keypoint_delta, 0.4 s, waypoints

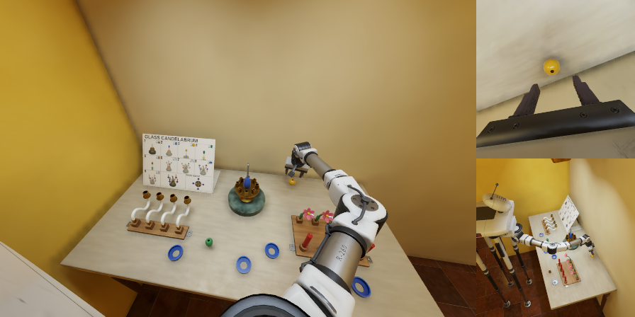R 311 614 648, 11 94 32, -93 -1 36, 65. Base. Camera 1483, 0 62 79, 100 0 0

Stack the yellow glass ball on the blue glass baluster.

R504570501501499501501500501
